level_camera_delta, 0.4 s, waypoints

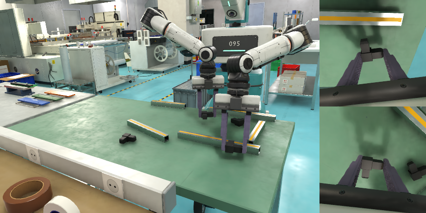R 187 382 1015, -1 100 0, 100 1 -7, 51. L 212 378 695, -9 97 -23, 92 0 -38, 51. Base. Camera 425, -2 31 95, 100 5 0

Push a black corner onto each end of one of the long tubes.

R440479468500455500490 L553482507501442500490 B500500500
